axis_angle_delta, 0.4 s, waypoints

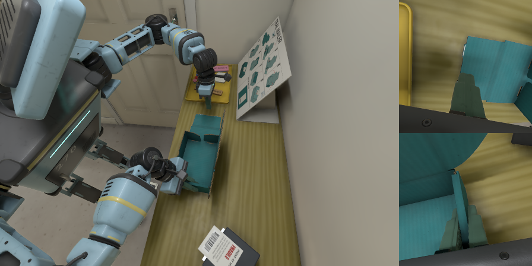R 534 13 44, 61 7 -79, 11 -99 -1, 9. L 482 369 66, 12 -18 -98, 9 -98 19, 0. Base. Camera 641 -152 668, -21 51 -83, 95 31 -5

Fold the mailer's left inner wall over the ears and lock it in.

right position: 0.0 -0.2 -0.3; rotation: 0.97 0.24 -0.01 4.3; gripper: 0.7
left position: -0.2 0.5 -4.6; rotation: -0.24 0.97 -0.09 6.2; gripper: 0.0
base: 0.0 0.0 0.0
